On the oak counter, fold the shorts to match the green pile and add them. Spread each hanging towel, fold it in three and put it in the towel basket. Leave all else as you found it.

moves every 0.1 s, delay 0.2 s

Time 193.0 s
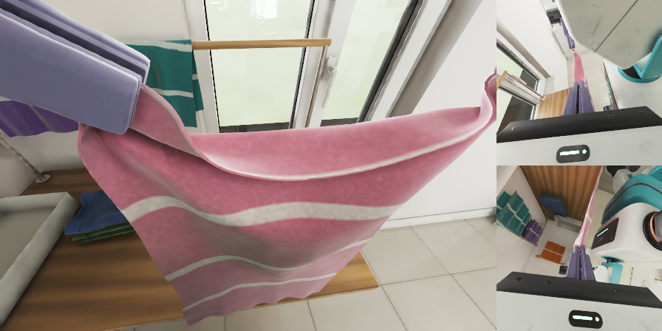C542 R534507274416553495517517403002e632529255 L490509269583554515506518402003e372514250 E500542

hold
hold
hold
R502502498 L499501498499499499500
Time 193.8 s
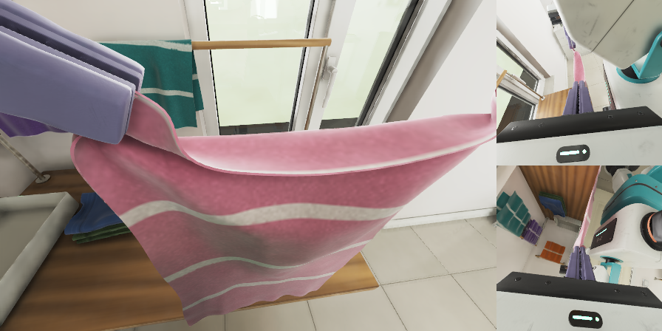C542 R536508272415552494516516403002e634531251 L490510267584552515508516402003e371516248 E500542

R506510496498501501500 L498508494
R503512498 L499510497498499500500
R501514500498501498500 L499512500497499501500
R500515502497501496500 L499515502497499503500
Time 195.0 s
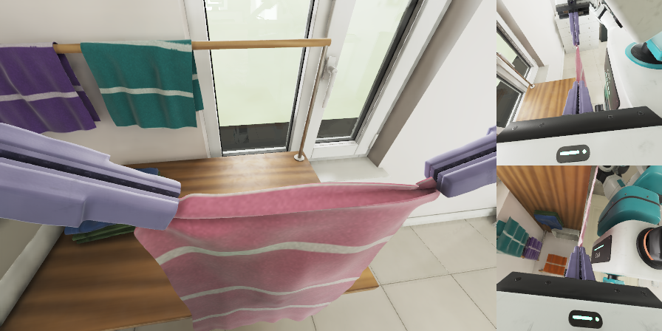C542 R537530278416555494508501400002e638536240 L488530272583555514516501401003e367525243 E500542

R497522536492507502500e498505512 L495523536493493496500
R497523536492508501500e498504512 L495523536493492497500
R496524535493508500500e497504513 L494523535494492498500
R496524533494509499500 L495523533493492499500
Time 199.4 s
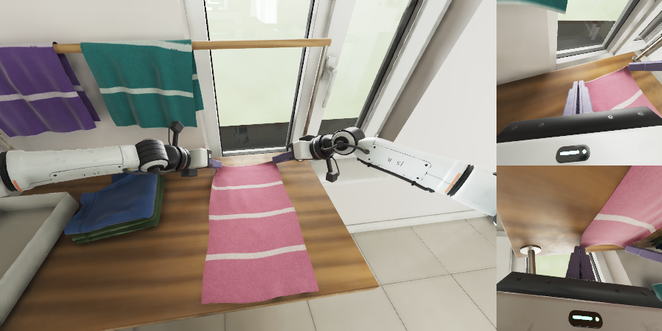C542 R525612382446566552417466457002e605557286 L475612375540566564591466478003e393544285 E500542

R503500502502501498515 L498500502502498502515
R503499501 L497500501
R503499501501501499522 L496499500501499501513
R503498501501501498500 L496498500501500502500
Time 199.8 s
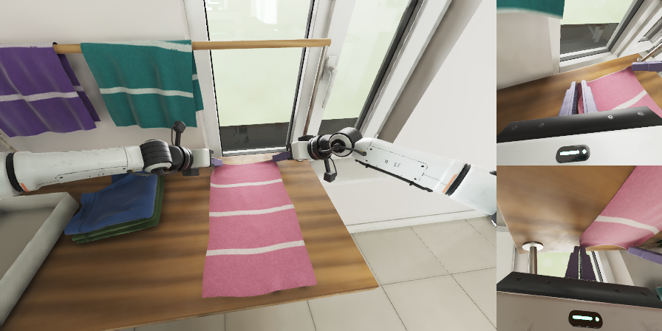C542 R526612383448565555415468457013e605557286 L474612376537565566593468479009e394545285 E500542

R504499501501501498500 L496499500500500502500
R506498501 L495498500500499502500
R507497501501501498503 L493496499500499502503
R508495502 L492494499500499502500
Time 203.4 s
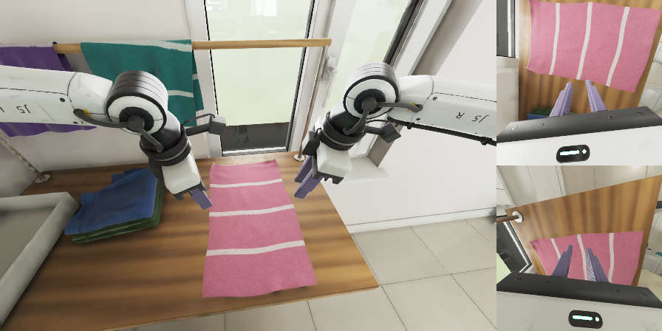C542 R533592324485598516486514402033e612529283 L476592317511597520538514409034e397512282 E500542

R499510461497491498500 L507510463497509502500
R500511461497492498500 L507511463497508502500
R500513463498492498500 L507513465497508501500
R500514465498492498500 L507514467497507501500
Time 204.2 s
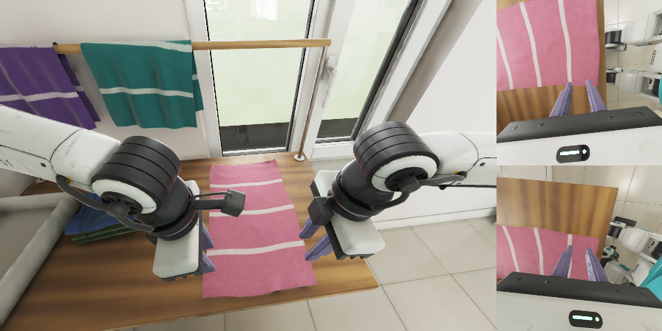C542 R533602292489599507510508401033e615532280 L481602287509599510515508401034e403514287 E500542

R501516486 L502515487
R501517490 L501517490
R501517493 L501517493
R500516495 L501515495
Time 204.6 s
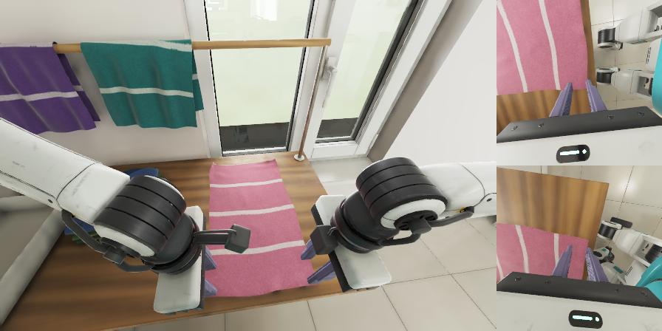C542 R533609286489599506512507401033e616536279 L482609281509599509513507401034e407516290 E500542

R500512498 L500512498
R500508499 L500509500
R500506500 L500507500
R500506500 L500505500
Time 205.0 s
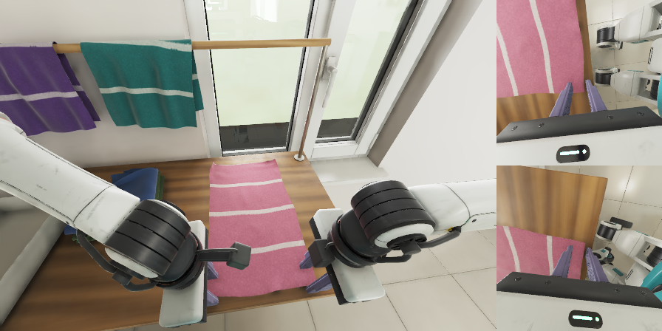C542 R534615284489599506512507401033e616539280 L483615279509599508513507401034e409520292 E500542

R500504500 L500504500
R500502500 L500503500
R500502500
hold
hold
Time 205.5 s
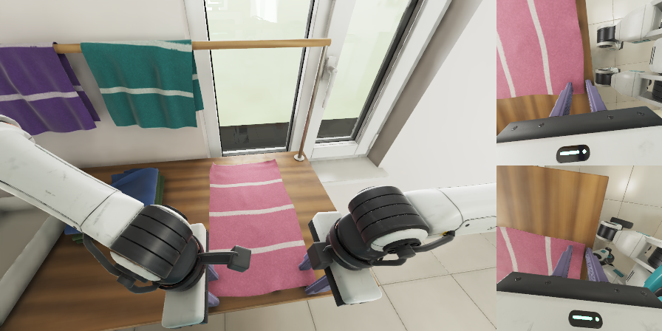C542 R534616285489599506512507401033e616540280 L483616279509599508513507401033e409521293 E500542

R500502500500500500497 L500502500500500500497
hold
R500502501500500500494 L500502501500500500494
hold
R500502505501500500496 L499502504501500500496
L499502505
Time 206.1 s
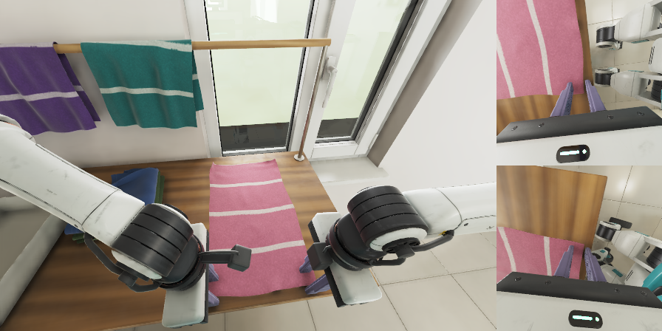C542 R534617284489599505512506401028e616540280 L483617279509599507513506401028e409521293 E500542

R499502507502500500495 L499502505501500500495
L499502506
R499502507502501501493 L500502505501500500495
hold
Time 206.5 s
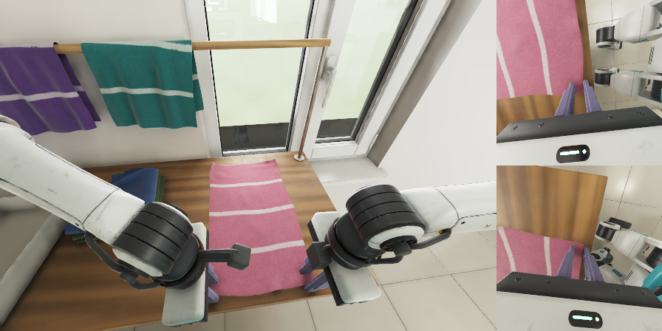C542 R533617285490599505512506401021e615540281 L482617280510599507513506401022e409521293 E500542

R500502505501500500496 L500502504501500500496
R500502506
R500502505501500500493 L499502504501500500493
R500502505501500501493 L499502505501500500493
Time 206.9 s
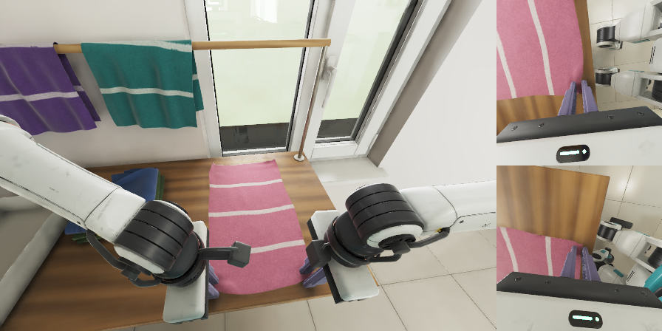C542 R533617285489599505512506401014e615540281 L482617280509599507513506401014e409521292 E500542

R499502504 L499502504
R499502504 L499502504
R500502503
R500502502 L500503502
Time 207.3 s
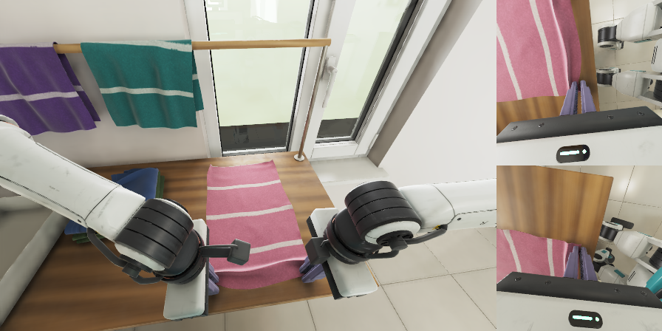C542 R533617287489599506512507401006e615540280 L482617282509599508513507401009e408521292 E500542

R500502502 L500503502
hold
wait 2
R500500501 L499500501
R501497501 L499497500
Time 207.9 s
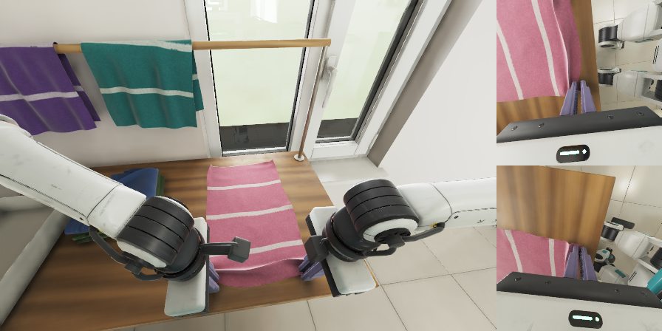C542 R533617287489599506512507401006e615540280 L482617282509599508513507401009e408521292 E500542

R500493500 L500493499
R500489499500500500495 L500490498
R500488499 L500488498500500500495e499489497
R500488499 L500488498
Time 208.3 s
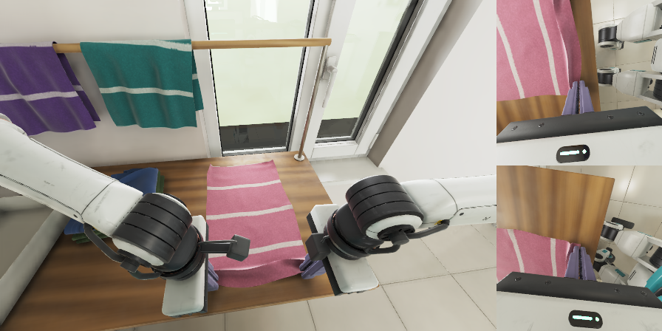C542 R533614287489599506512507401003e616539280 L482614282510599508513507401004e407519291 E500542

R500491499 L500491498
R500494499 L500494499
hold
hold
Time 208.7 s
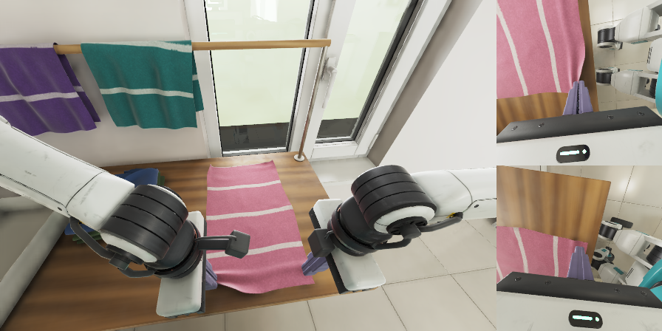C542 R533610287489599506512507401000e616537280 L482610281509599508513507401002e407516290 E500542

R500501500500500499510 L500500500
R500502499499500499518
R499503498498500498500
R499504497498500497527
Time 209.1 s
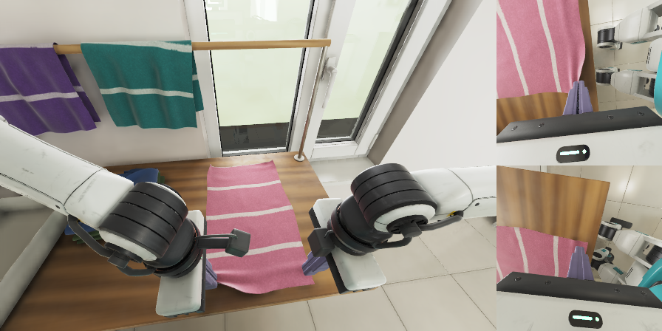C542 R533610287489599505512507401000e615537280 L482610281509599508513507401002e407516290 E500542

R499504497498500496500
R499505497497500496509
R499506498
R500506499499500499500
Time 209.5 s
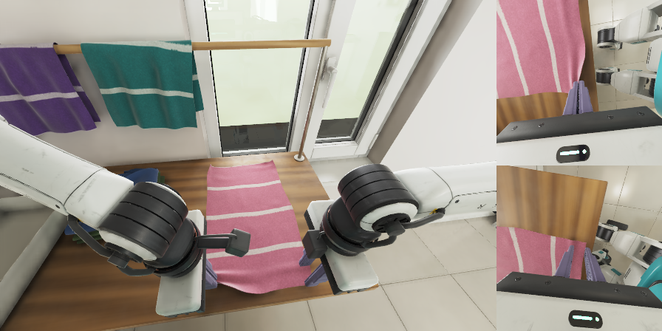C542 R533612285495600502512502401035e611537284 L482610281509599508513507401002e407516290 E500542

R500506499
R499507500
R500507500
R500507500
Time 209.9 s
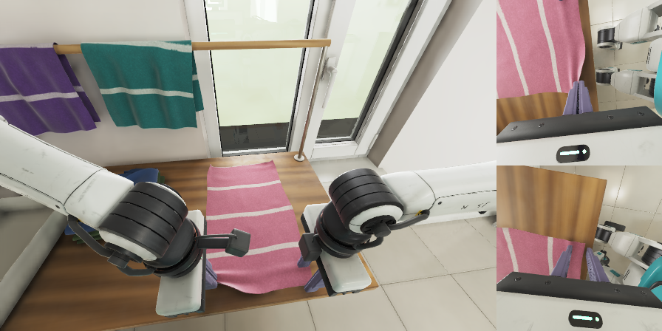C542 R533615285496600501512501401035e610539285 L482610281509599508513507401002e407516290 E500542

R500507500
R500505500
hold
hold
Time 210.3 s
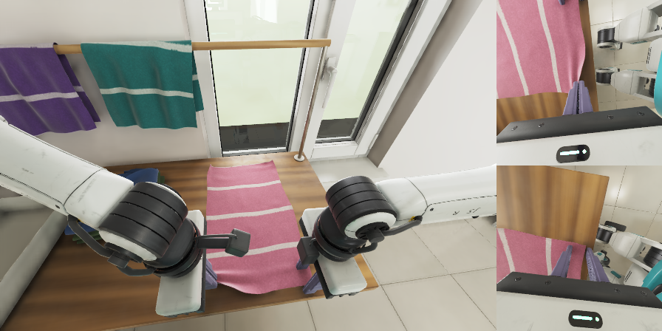C542 R533617285496600501512501401035e610540285 L482610281509599508513507401002e407516290 E500542

R500502500500500499497
hold
R500502500499500500493
R500502501
R500502501500500500492
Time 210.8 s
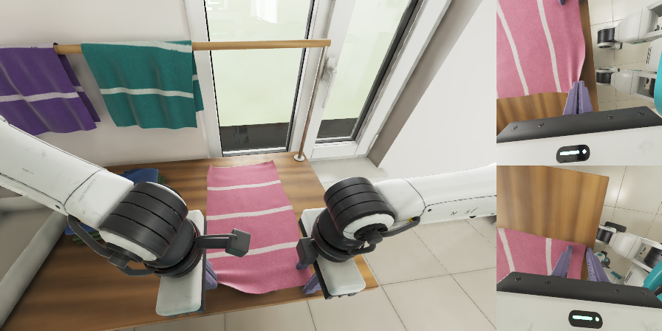C542 R533617285497600501512501401035e609540285 L482610281509599508513507401002e407516290 E500542

R500502501
R500502501499500500496
hold
R500502501500500500496
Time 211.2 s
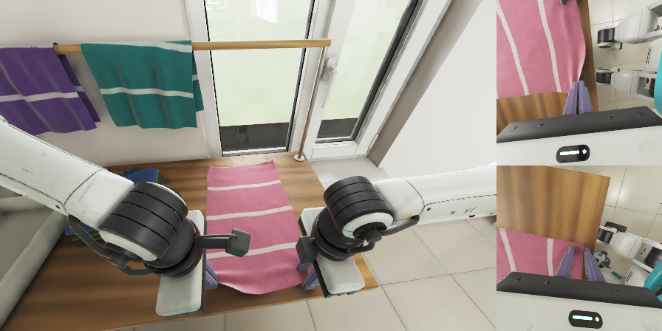C542 R532617286497600501512502401021e609540286 L482610281509599508513507401002e407516290 E500542

hold
R500502501499500500496
R500502502
R500502501500500501493
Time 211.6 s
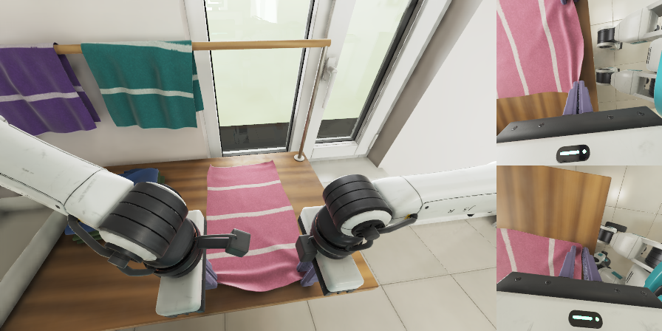C542 R532617286497600501512502401014e609540286 L482610281509599508513507401002e407516290 E500542

R500502501500500501493
R500502501
R500502503
hold
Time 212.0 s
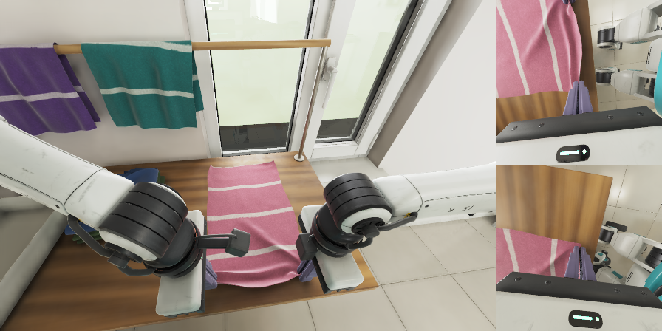C542 R532617287496600501512501401004e609540285 L482610281509599508513507401002e407516290 E500542

hold
hold
hold
R501497500 L500498500
R501491500501500501500 L500496499499500501500
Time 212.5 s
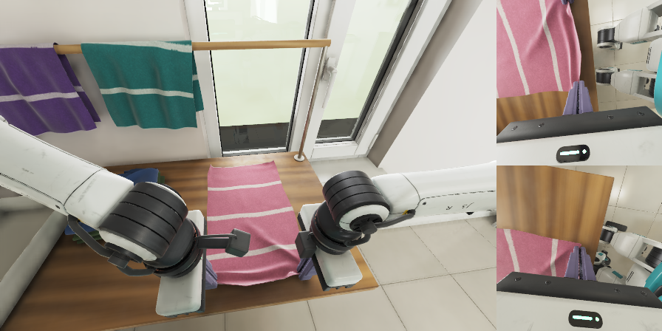C542 R532617287496600500512501401004e609540285 L482610281509599508513507401002e407516290 E500542

R501483498501500502495 L500493498498500502500
R501477497501500502500 L501491497498500502500
R501475497 L500489497498500501500
R501475497501500501500 L500489497498500501500
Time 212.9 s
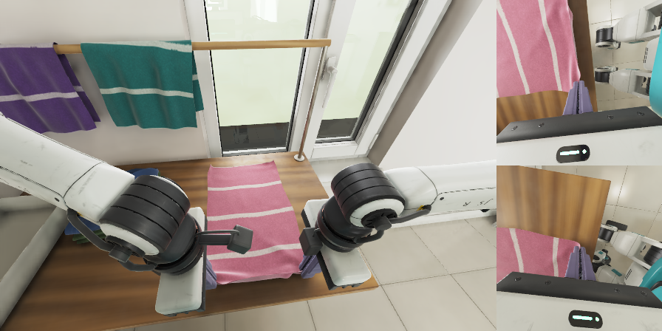C542 R533609286493600502512503401002e612537283 L482606280507600506513505401002e408514290 E500542

R501478497500500501500e504485495 L500488497
R501480496 L500486497499500501500
R501481496499500500500 L500483497498500501500
R501482497498500499500 L500482497498500500500
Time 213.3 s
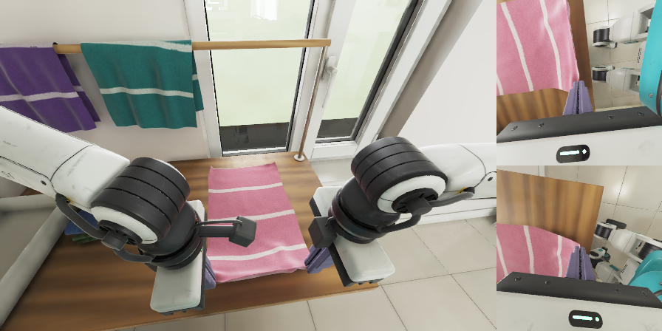C542 R533600285492600502512503401002e613531281 L482601279506600504513503401002e407511288 E500542

R501482497 L500481496
R500482497498500500500 L500481496499501500500
R500483498 L500481497e497490494
R500484499 L500482499499500500500e497490494
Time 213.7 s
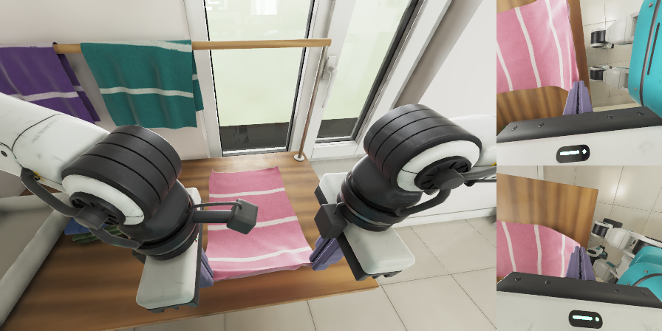C542 R533591284493600500512501401002e613527281 L483592277507600502512501401002e405508286 E500542

R500483499 L500482500e498492494
R500483500 L500483500e498494495
R500482500 L500483500e498493495
R500482500 L500483500
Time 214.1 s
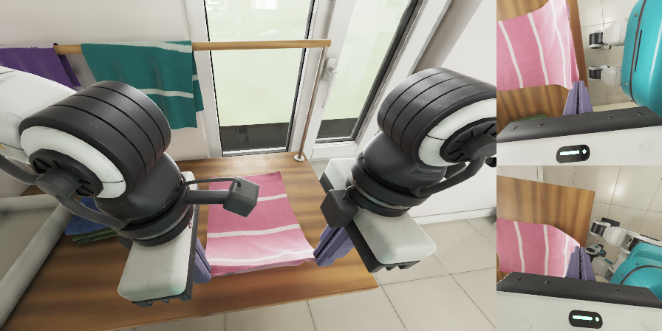C542 R533583283493600500512500401002e613523280 L483583277507600501512501401002e404504283 E500542

R500484500 L500484500
R500487500 L500486500
R500490500 L500490500
R500493500 L500493500
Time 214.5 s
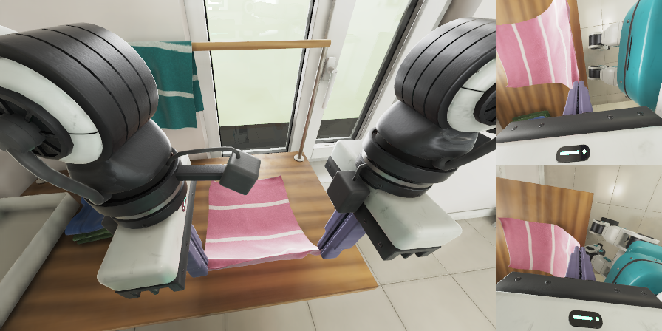C542 R533577283493600500512500401002e613520280 L483577277507600502512501401002e403502281 E500542

hold
R500499500
hold
hold
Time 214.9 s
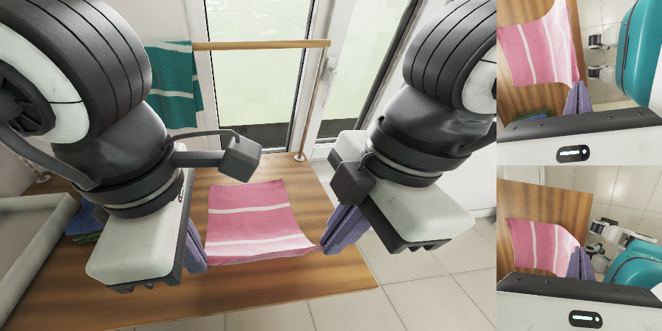C542 R533575283493600499512500401002e612519280 L483575277507600501512501401002e403501280 E500542

R501504500499499500500 L500504500499500500500
R501508501 L500508501
R501513502498500499500 L500512502498500500500
R500516502498500499500 L500516502497500500500
R500517503498500500500 L501517503497500500500
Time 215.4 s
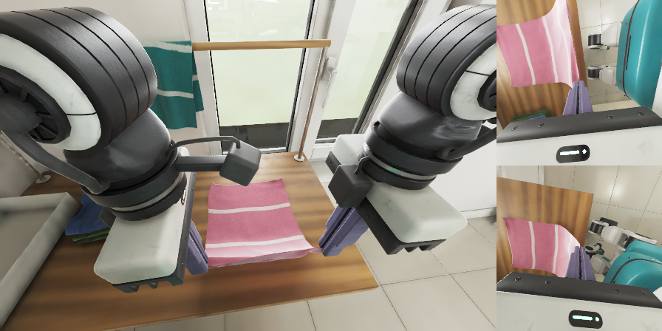C542 R533579284493600497513498401002e612521280 L483578278507600499512499401002e403503282 E500542

R501516504497500500500 L501517504497500500500
R501514507496500500500 L500514507497500499500
R500512511495500499500 L499512510496500499500
R499511514494500499500 L499511515494500499500
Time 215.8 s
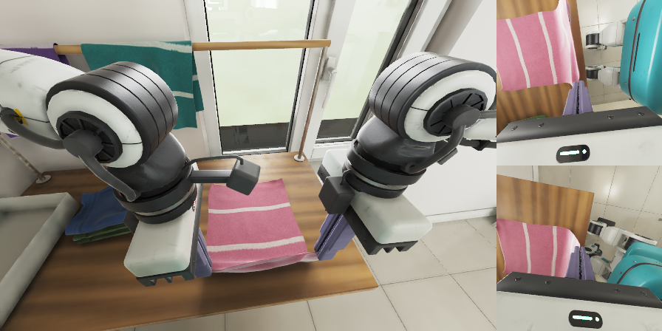C542 R534586286494600492513493401002e612526282 L483586280508600494512494401002e403508285 E500542

R499511517494500499500 L498510519493500499500
R499511519493500499500 L498511521493500499500e499512504
R498511520493500499500e489504509 L498511521493500499500
R498512520493500499500 L498512521493500500500
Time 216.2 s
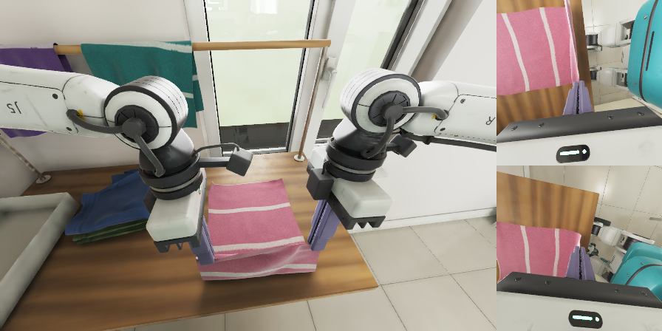C542 R533590293495598482513482402002e609530285 L482590287509598484512483402002e402515287 E500542

R498513520493500499500 L497514521493501499500
R498515520493499499500 L497515521492501499500
R497515521493499499500 L497515521492500499500
R497515520493500499500 L497515520493500499500
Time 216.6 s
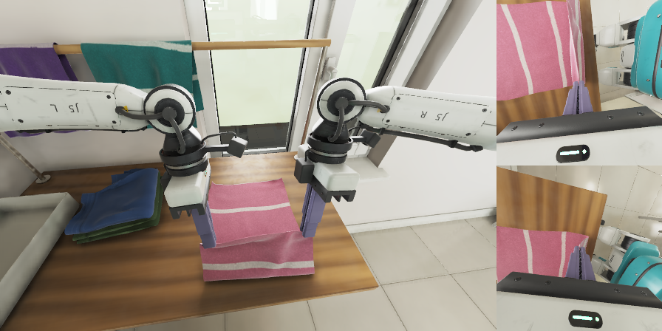C542 R532596302497595470513471405002e602533290 L481596297511595472511471405002e404522290 E500542

R498515517494500499500 L497514518495500499500
R499515515496500499500 L498514516496500500500
R498514513496500500500 L499515514496500500500
R498515512496500500500 L499515513496500500500
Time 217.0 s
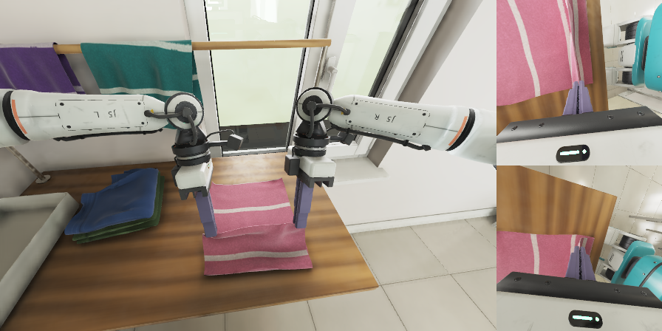C542 R531604311498592460513460409002e594538295 L480604306512592462510461409002e408528293 E500542

R499516511496500499500 L498515512496500499500
R499514510497500499500 L499515510496500499500
R499512509498500500500 L499513509497500500500
R499509507498500500500 L499509508
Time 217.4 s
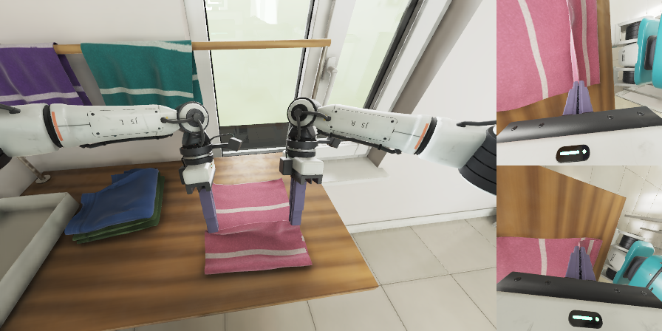C542 R530609315499589454513455412002e588542297 L480610310513589456510455411002e412534296 E500542

R499506506499500500510 L499506506499500500510
R499503504500500500507 L499503504499500500507
R500501502500500500514 L500501503500500500514
R500500502 L500500502
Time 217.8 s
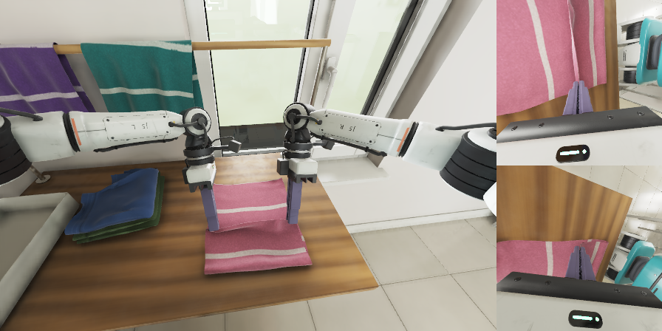C542 R530612318499588453513453413002e585544298 L479613313513588454510453412002e415537297 E500542

R500500503500500500514 L499499503500500500515
R499499505 L499499505
R499499506500500500506 L500499506500500500520
R499499506 L499499506
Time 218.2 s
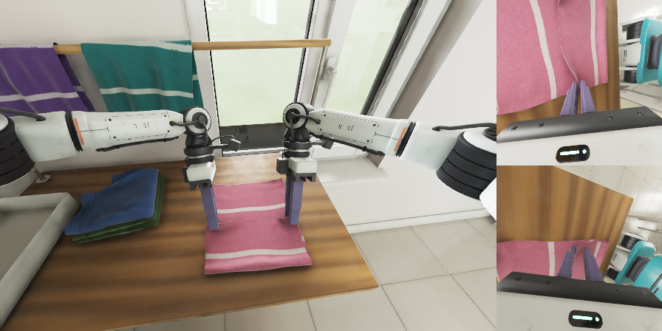C542 R530612319499588452513453413022e583544299 L479612315513588454510453412008e415537297 E500542

R499499506 L499499506
hold
hold
hold
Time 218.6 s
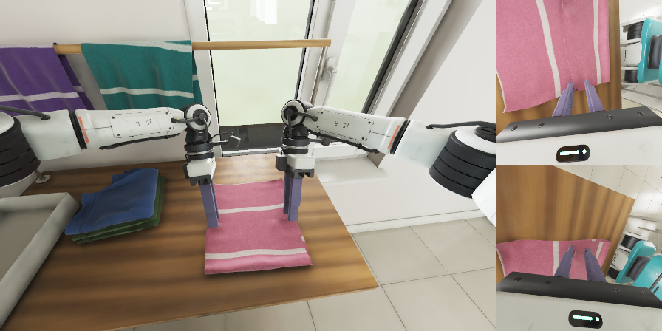C542 R529612321499588452513453413028e581544299 L479612317513588454510453412028e416537297 E500542

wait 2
R500499503501500500500 L500499503501500500500
R499498507502500500503 L499498506502500500503
R498497511504500500500 L499497510504500500500
R498496513505500500504 L498496513505500501504
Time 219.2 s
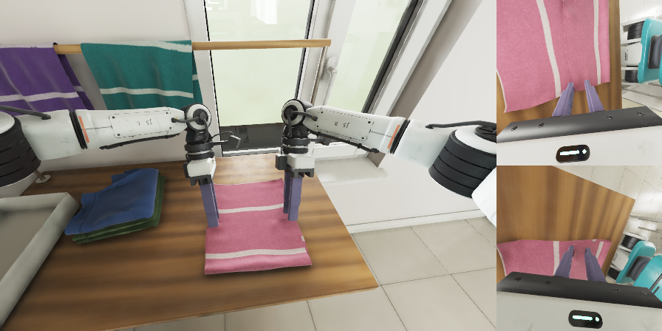C542 R529612323499589454513454412028e581543299 L478612318513589455510454412028e416537298 E500542

R498495516505500501500 L498495515506500501500
R498495518506500501500 L499495517506500501500
R498495520508500501500 L499495519508500501500
R499496523510500501503 L500496521510500502503e503489500
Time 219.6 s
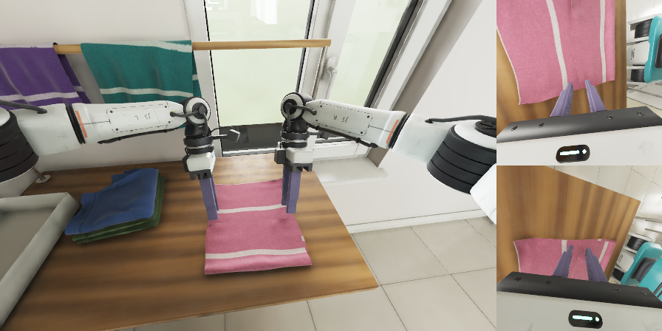C542 R528610329498592460513460409032e579541300 L478610324512592462510461408032e417534298 E500542

R499496527512501500500 L500495525511499502500e504487500
R499495529513501500500 L501495527512499502500
R499496527512500501500 L501497526512500502500
R499498524511500501500 L501499523511500502500
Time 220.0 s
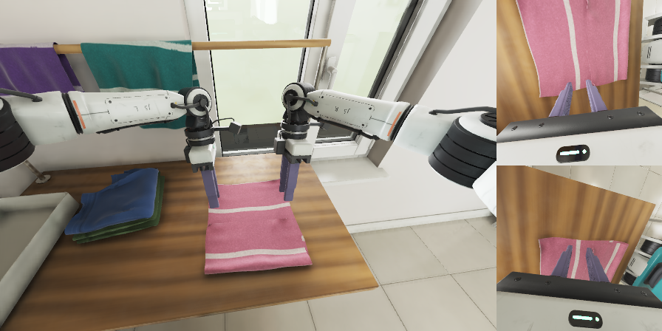C542 R528608341497597478513478403035e579538300 L478607335509597479512478403035e419529298 E500542

R499501521509500500500 L500500521509500502500
R498504518508500500500 L499503518507500502500
R498506516507500500500 L499506516506500501500
R499507514506501500500 L500507514506500501500
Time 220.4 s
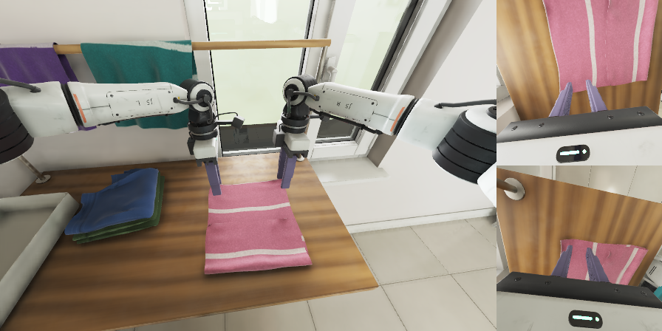C542 R527607350496599490513491401035e579537300 L478607344506599491512491401035e421528298 E500542

R499506510504500501500 L499506511505500501500
R499504507503500501500 L499504507
L499502503501500500500
L500501501
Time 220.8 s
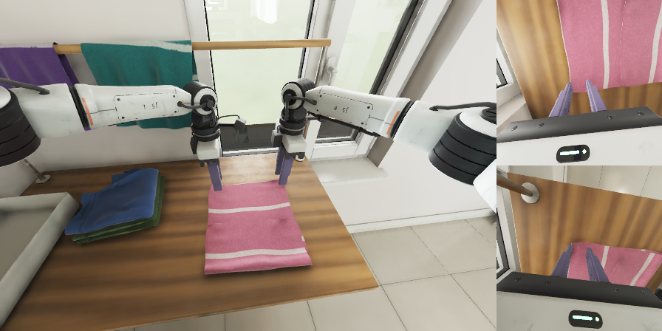C542 R527610355496600498513498401035e578538300 L477610349505600499512498401035e422529298 E500542

hold
hold
R500503500 L500503501
R500507500 L499506502
R499510500 L499509502
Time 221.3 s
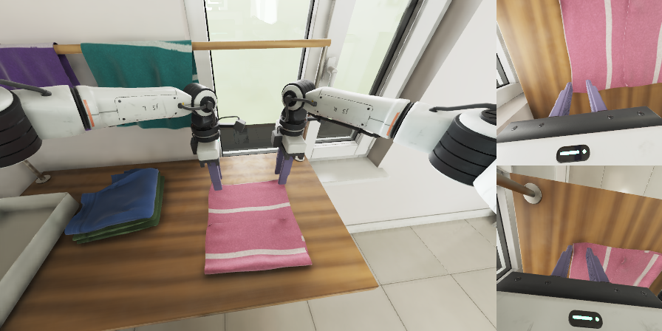C542 R527610356495600499512499401035e579538300 L477611350505600499512499401035e422529299 E500542

R499510500 L499510502
R500510500 L500510501
R500509500 L500509501
R500507500 L500507500
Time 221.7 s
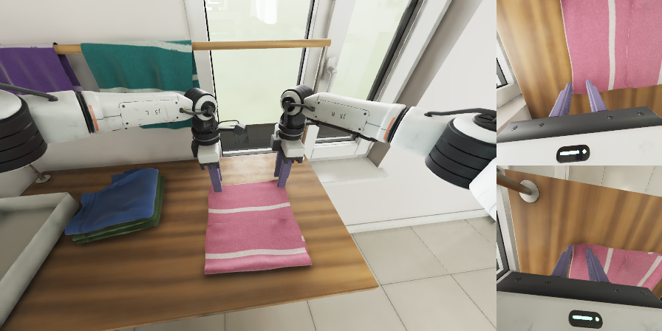C542 R526615356495600499512499401035e578541300 L477615351505600499512499401035e423532299 E500542

R500505500 L500505500
hold
L500502500
hold
